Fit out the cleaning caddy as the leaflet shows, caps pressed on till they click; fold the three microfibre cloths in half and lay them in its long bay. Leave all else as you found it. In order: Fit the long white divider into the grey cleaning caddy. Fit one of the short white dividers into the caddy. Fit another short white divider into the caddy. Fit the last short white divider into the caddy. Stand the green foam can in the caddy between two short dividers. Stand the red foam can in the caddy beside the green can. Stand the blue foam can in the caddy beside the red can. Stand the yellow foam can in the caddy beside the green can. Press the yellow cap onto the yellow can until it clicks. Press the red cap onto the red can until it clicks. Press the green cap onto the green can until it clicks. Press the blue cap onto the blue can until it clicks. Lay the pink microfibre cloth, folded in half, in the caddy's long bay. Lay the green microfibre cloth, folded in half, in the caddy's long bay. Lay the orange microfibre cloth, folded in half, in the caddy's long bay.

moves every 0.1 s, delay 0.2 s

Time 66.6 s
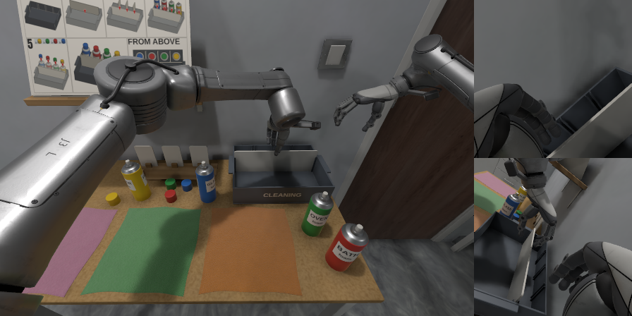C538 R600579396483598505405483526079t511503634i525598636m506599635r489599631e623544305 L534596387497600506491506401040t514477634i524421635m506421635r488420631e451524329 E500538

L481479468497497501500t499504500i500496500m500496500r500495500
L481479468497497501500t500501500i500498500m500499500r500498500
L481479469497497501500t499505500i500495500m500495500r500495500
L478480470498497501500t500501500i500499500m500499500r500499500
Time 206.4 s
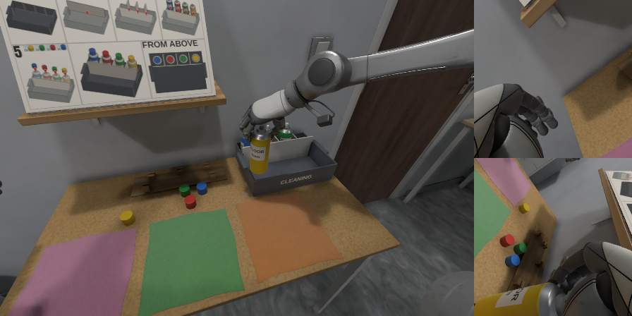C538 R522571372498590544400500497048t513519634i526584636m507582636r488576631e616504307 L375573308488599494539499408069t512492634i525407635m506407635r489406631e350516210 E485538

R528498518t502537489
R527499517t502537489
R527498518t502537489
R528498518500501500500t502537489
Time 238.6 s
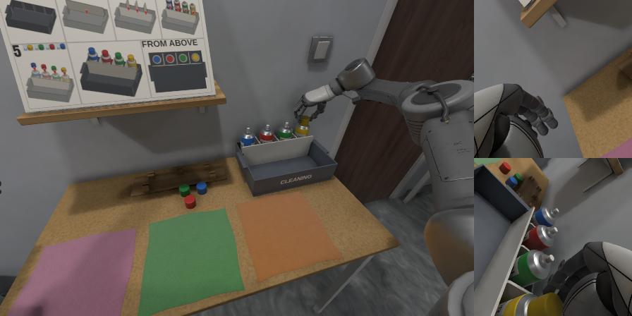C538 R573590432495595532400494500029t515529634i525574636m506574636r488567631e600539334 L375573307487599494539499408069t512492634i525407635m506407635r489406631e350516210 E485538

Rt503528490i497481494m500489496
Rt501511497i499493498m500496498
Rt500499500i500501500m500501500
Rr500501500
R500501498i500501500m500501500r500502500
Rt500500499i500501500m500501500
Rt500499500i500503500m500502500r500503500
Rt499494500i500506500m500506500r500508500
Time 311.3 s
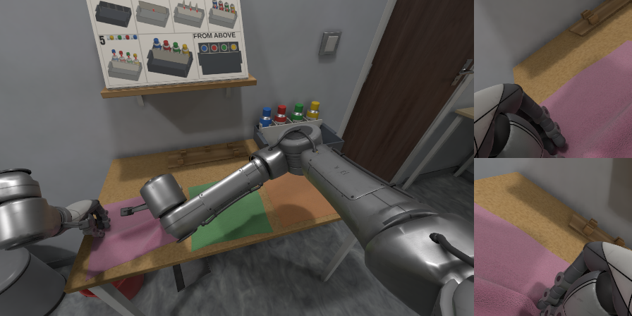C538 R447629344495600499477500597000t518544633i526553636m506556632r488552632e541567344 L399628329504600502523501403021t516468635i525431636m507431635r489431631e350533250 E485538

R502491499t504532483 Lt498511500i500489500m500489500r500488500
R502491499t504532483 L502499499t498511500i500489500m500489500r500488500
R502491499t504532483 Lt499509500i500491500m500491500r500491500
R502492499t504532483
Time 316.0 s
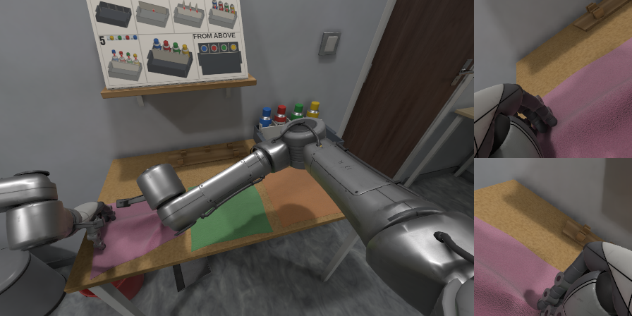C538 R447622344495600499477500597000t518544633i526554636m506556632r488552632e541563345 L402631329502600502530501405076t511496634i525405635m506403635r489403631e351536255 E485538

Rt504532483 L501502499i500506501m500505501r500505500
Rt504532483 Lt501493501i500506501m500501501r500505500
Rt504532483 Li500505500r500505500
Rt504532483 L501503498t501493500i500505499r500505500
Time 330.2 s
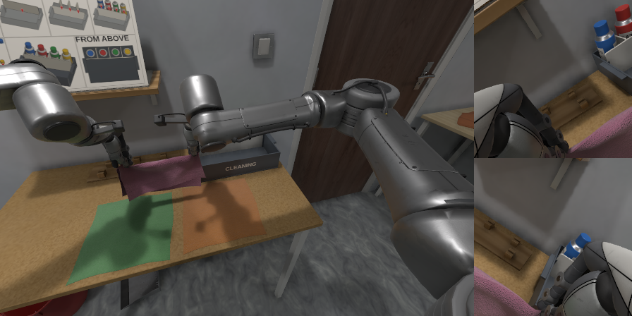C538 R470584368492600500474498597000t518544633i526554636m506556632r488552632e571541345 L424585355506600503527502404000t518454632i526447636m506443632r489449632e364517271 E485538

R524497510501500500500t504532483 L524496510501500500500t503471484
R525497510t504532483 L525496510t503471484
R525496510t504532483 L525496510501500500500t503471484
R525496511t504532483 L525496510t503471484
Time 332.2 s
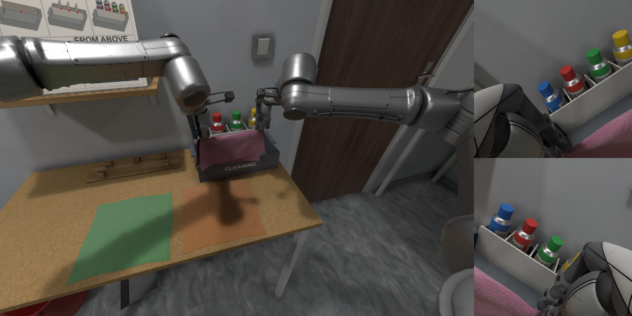C538 R522578395491600504474493596000t518544633i526554636m506556632r488552632e612537325 L476578383504600508527506404000t518454632i526447635m506443632r489449632e407516306 E485538

R500499524502500500500t504532483 L500499524502500500500t503471484
R499499525502500500500t504532483 L499499525t503471484
R500500524t504532483 L499501524503500500500t503471484
R500505518502500501500t504532483 L500505518t503471484
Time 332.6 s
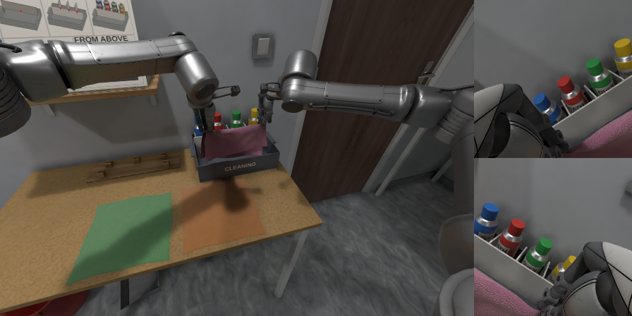C538 R523578406491599506474492596000t518544633i526554636m506556632r488551632e609538327 L477578393504599509527508404000t518454632i526447635m506443632r489449632e414519309 E485538

R500511511503500501500t504532483 L499511511502499501500t503471484
R500518504t504532483 L500519504t503471484
R500522499t504532483 L500523499502500500500t503471484
R500522497501500500500t504532483 L499522497t503471484
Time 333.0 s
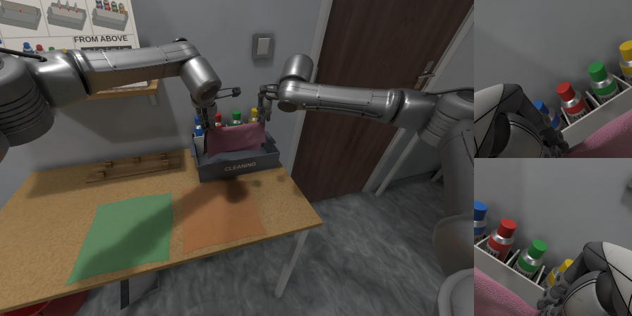C538 R524583412490599509474489596000t518544633i526553636m506556632r488552632e607542329 L478583399503599511527510404000t518454632i526447635m506443632r489449632e417523311 E485538

R499518496t504532483 L499518496t503471484
R499513497501500500500t504532483 L500513496501500500500t503471484
R500508498t504532483 L500508497t503471484
R500504498t504532483 L499504498t503471484
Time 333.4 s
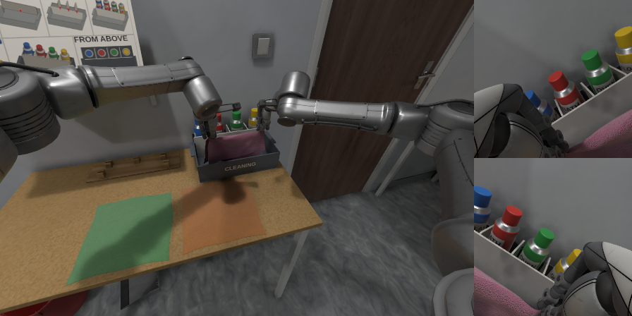C538 R524592411490599510474488596000t518544633i526553636m506556632r488551632e608546329 L478592399503599513527512404000t518454632i526447635m506443632r489449632e416527312 E485538

Rt504532483 Lt503471484
Rt504532483 Lt503471484
Rt504532483 Lt503471484
Rt504532483 Lt503471484
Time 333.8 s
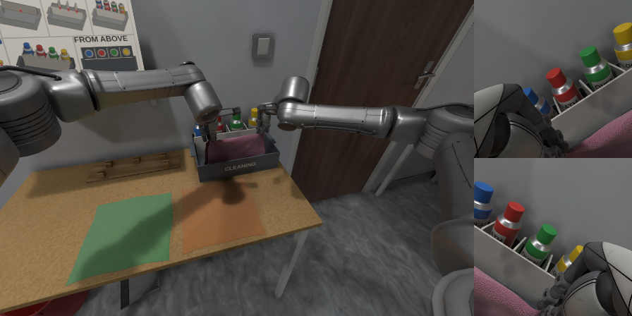C538 R524593411490599510474488596000t518544633i526553636m506556632r488551632e608547328 L477593399503599513527512404000t518454632i526447635m506443632r489449632e416528312 E485538

Rt504532483 Lt503471484
R498498498t504532483 Lt503471484
Rt504532483 L499498498t503471484
Rt504532483 Lt503471484
R499498499t504532483 Lt503471484
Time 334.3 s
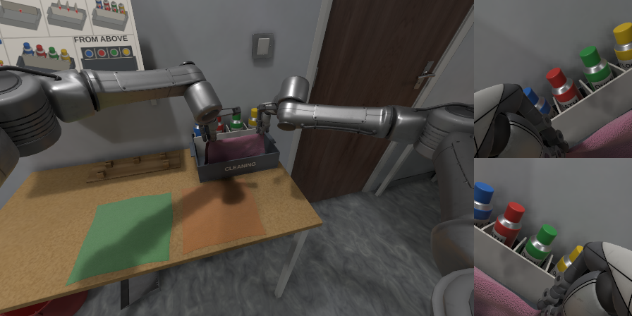C538 R524593411490599510474488596000t518544633i526553636m506556632r488551632e608547329 L477593399503599513527512404000t518454632i526447635m506443632r489449632e416528312 E485538

Rt504532483 L499499499t503471484
Rt504532483 Lt503471484
Rt504532483 Lt503471484
Rt504532483 Lt503471484
Rt504532483 Lt503471484
R500499497t504532483 L500499497t503471484
R500500496t504532483 L500500496t503471484
R501501494t504532483 L500501494t503471484
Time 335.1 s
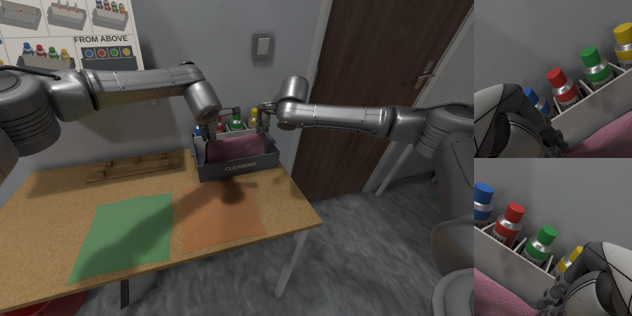C538 R523593411490599510474488596000t518544633i526553636m506556632r488551632e608547328 L477593399503599513527512404000t518454632i526447635m506443632r489449632e416527312 E485538

R501501493t504532483 L500502492t503471484
R501502491t504532483 L501502491t503471484
R501502490t504532483e503500498 L502502491t503471484
R502502490t504532483e502498498 L502502491t503471484
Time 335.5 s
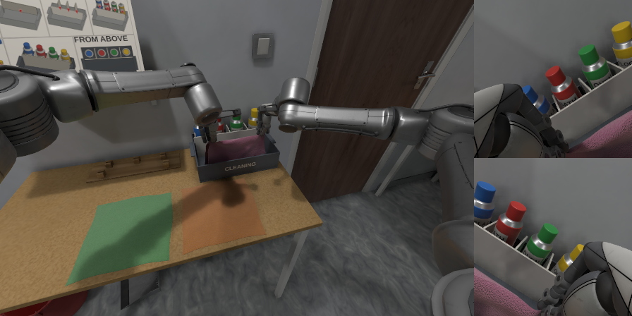C538 R524594408490599510474488596000t518544633i526553636m506556632r488551632e610548327 L478594396503599513527512404000t518454632i526447635m506443632r489449632e415527312 E485538

R502503490t504532483 L501503490t503471484
R501504493t504532483 L500504492t503471484
R500505496t504532483 L501505495501500500500t503471484
R499508498501500500500t504532483 L500508498t503471484
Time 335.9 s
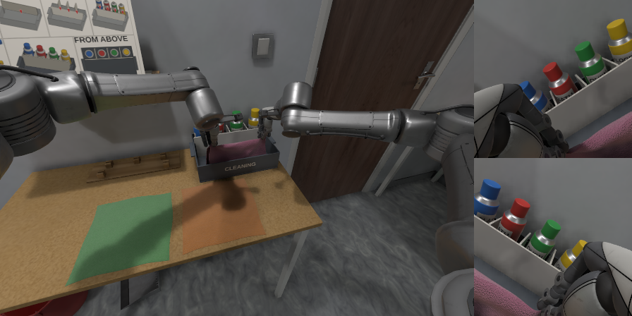C538 R525595405490599510474488596000t518544633i526553636m506556632r488551632e612547326 L479595393503599514527512404000t518454632i526447635m506443632r489449632e414527311 E485538

R499510500t504532483 L499509500t503471484
R499510501501500501500t504532483 L499509501501500500500t503471484
R499508502t504532483 L498508502t503471484
R499507502501501500500t504532483 L498508502t503471484
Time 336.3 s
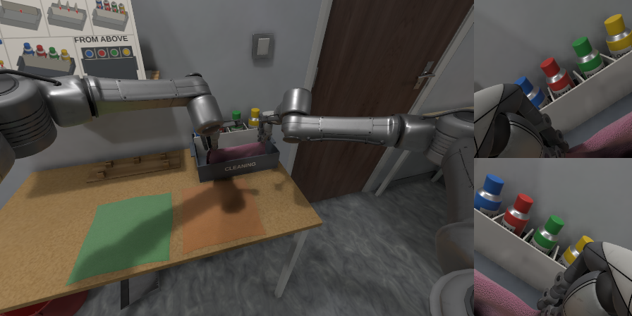C538 R525600405489599511474487596000t518544633i526553636m506556632r488551632e612550326 L479600393503599515527513405000t518454632i526447635m506443632r489449632e415529312 E485538

R498508502t504532483 L498508503501500500500t503471484
R498508503501500500500t504532483 L498508503t503471484
R498507504t504532483 L498508503501500501500t503471484
R498507504502500500500t504532483 L498507503t503471484
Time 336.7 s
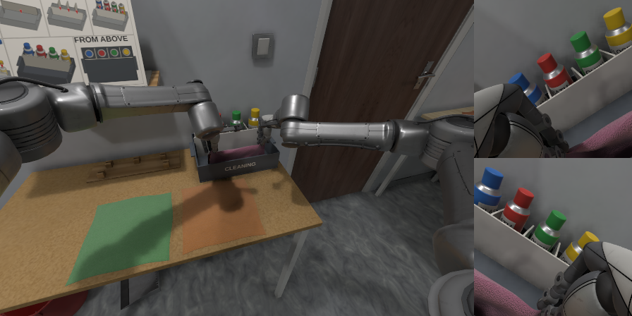C538 R525603407490599512475486596000t518544633i526553636m506556632r488551632e611553327 L478603395503599516527514405000t518454632i526447635m506443632r489449632e415532313 E485538

R498507503t504532483 L498507504502499500500t503471484
R498507504501500501500t504532483 L498506505t503471484
R497506505501500501500t504532483 L498506505501500500500t503471484
R497506505502500500500t504532483 L497507505t503471484
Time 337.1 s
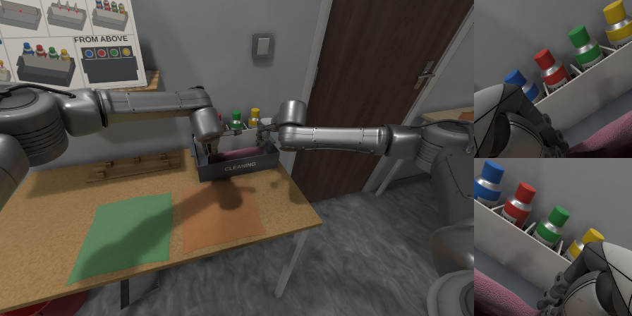C538 R524607409489599513475484596000t518544633i526553636m506556632r488551632e610556327 L478607397502598517527516405000t518454632i526447635m506443632r489449632e417534313 E485538

R498506505502500500500t504532483 L497507505502500500500t503471484
R498506505t504532483 L498506504t503471484
R498505504501500501500t504532483 L498505503502500501500t503471484
R498503503502501501500t504532483 L498503503t503471484
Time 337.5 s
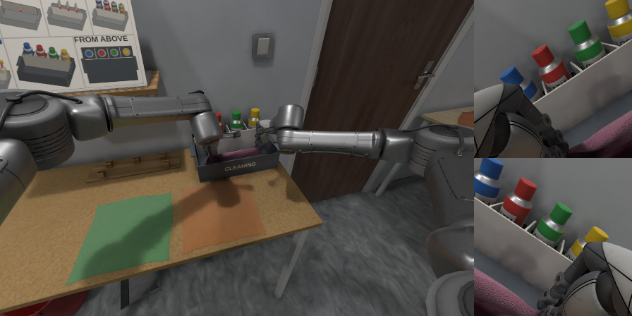C538 R523610412489598515475482595000t518544633i526553636m506556632r488551632e608559328 L477610400502598519527518405000t518454632i526447635m506443632r489449632e418537314 E485538

R499502502t504532483 L498502502t503471484
Rt504532483 Lt503471484
R499499499t504532483 Lt503471484
Rt504532483 Lt503471484
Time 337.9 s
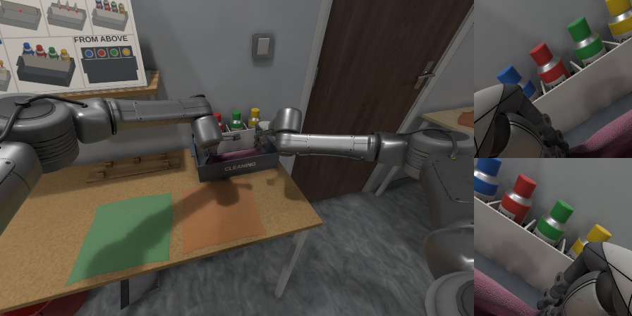C538 R523612414488598517476481595000t518544633i526553636m506556632r488551632e608561328 L476612401501598520527519406000t518454632i526447635m506443632r489449632e418538314 E485538

Rt504532483 L500499499t503471484
R499499499t504532483 Lt503471484
R499500500t504532483 L499499499t503471484
R499500500t504532483 L499499500t503471484
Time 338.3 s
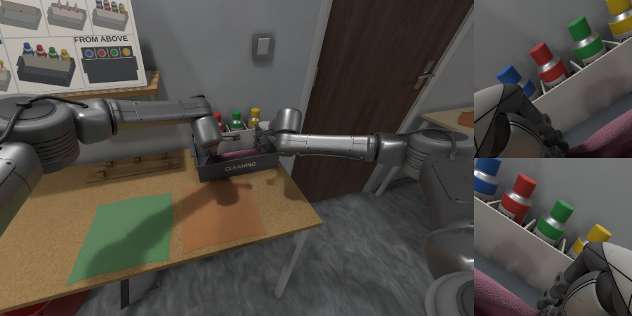C538 R523612414488598517476481595000t518544633i526553636m506556632r488551632e607561328 L476612401501598520527519406000t518454632i526447635m506443632r489449632e419538314 E485538

R499501501501500500500t504532483 L498500503501500500500t503471484
R498503503t504532483 L498501505502500500500t503471484
R497505505502500500500t504532483 L498502505502500500500t503471484m500503499
R497505505t504532483 L497502506502500500500t503471484
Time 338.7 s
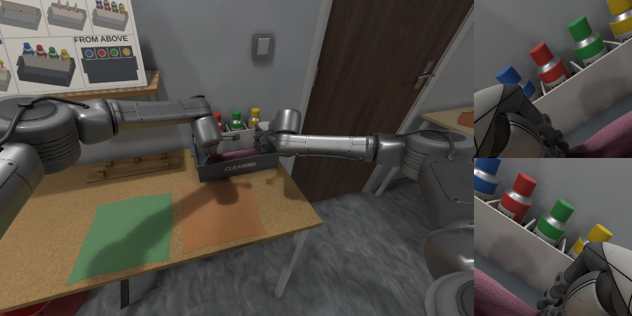C538 R522614416488598518476480595000t518544633i526553636m506556632r488551632e607562329 L476613404501598521527520406000t518454632i526447635m506443632r489449632e419539314 E485538

R498505506502500501500t504532483 L497502507502500501500t503471484
R498505506502500501500t504532483 L497501506502499501500t503471484
R497505505502500501500t504532483 L497501506502499500500t503471484
R497504505t504532483e494504503 L497501506503500500500t503471484
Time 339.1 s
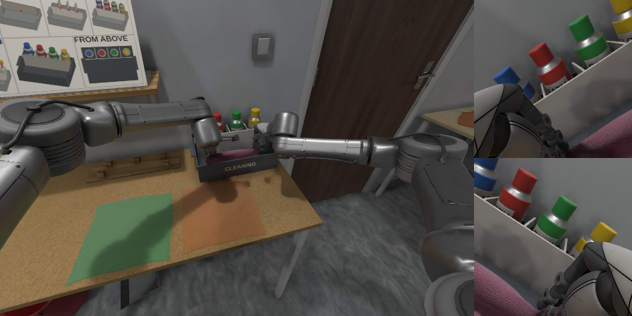C538 R521617419487597520476477594000t518544633i526553636m506556632r488551632e605565329 L475614407500597524527523407000t518454632i526447635m506443632r489449632e421540315 E485538

R497505505503500500500t504532483 L497501507t503471484
R497504506503501501500t504532483 L498500507503500501500t503471484
R497505506503501501500t504532483 L498500506t503471484
R498505505503500501500t504532483 L497500506503500501500t503471484
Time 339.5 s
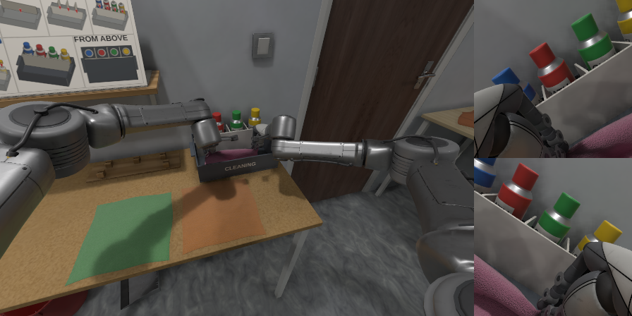C538 R520618421486596523476474594000t518544633i526553636m506556632r488552632e603567330 L474615410499596527527526407000t518454632i526447635m506443632r489449632e422542315 E485538

R498505505503500501500t504532483 L497501506t503471484
R497503504503500501500t504532483 L498500505502499500500t503471484
R498502503t504532483 L498500504502499500500t503471484
R499502502502500500500t504532483 L498500503502500500500t503471484
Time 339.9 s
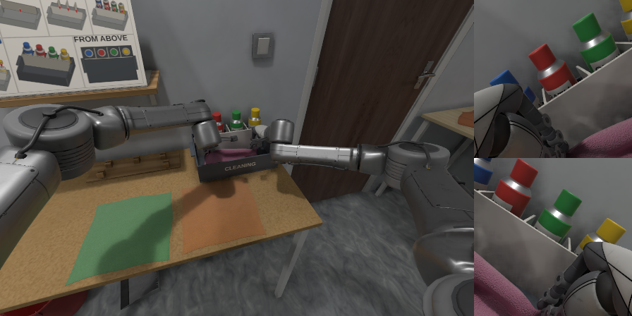C538 R519621424485595527477470593000t518544633i526553636m506556632r488552632e601571330 L473615414498595530527529408000t518454632i526447635m506443632r489449632e424543316 E485538

Rt504532483 Lt503471484
Rt504532483 Lt503471484
R499498499t504532483 Lt503471484
Rt504532483 Lt503471484
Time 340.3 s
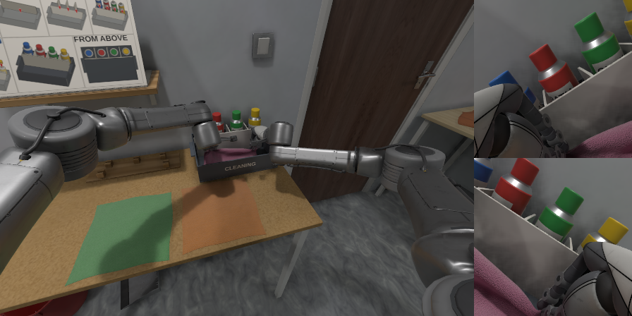C538 R519622425485595528477469592000t518544633i526553636m506556632r488551632e601572330 L473616415498595531527530409000t518454632i526447635m506443632r489449632e424543316 E485538

Rt504532483 Lt503471484
Rt504532483 L499499499501500500500t503471484
R499499500t504532483 L499499500502500501500t503471484
R499499501501500501500t504532483 L499500502502500501500t503471484
R499500501502501501500t504532483 L498500503503500501500t503471484
R499500501t504532483 L498502503503500501500t503471484
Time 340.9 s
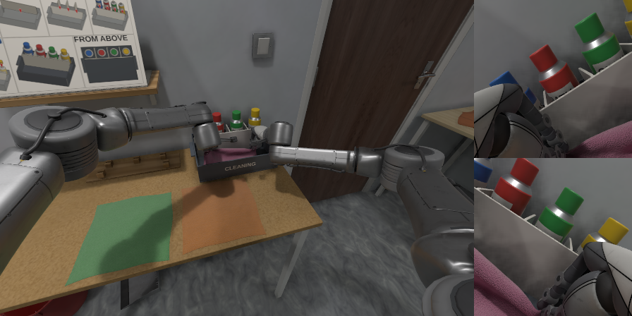C538 R519622426485595529477468592000t518544633i526553636m506556632r488551632e601573330 L473616416497594533527532409000t518454632i526447635m506443632r489449632e425544316 E485538

R498500501502500500500t504532483 L498504501503500500500t503471484
R498500501503500500500t504532483 L498506500t503471484
R499501502t504532483 L499510499t503471484
R499503502502500501500t504532483 L499511499t503471484
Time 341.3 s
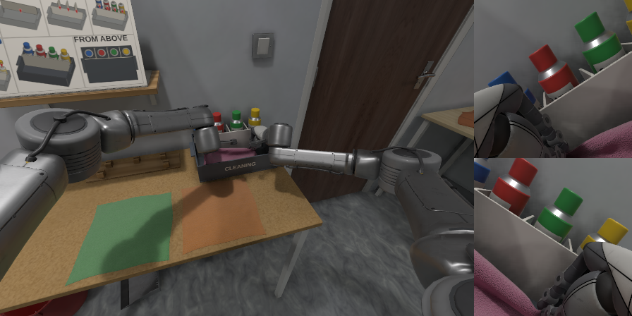C538 R519622427485594532478465591000t518544633i526553636m506556632r488551632e600575330 L472618417497593537527536411000t518454632i526447635m506443632r489449632e425545316 E485538

R499504502t504532483 L499511499501499500500t503471484
R499503502t504532483 L499509499t503470484
R499502501501500500500t504532483 L499508499t503470484m500503498
R499501500t504532483 L498506499t503471484
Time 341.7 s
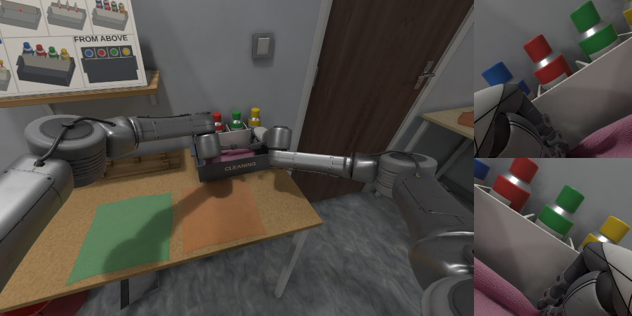C538 R518624428484593533478464591000t518544633i526553636m506556632r488552632e599577330 L472623417496592538527537411000t518454632i526447635m506443632r489449632e427548316 E485538

R500501500501500500500t504532483 L498504499t503471484
Rt504532483 Lt503471484
Rt504532483 L499500499t503470484
R499499499t504532483 Lt503470484
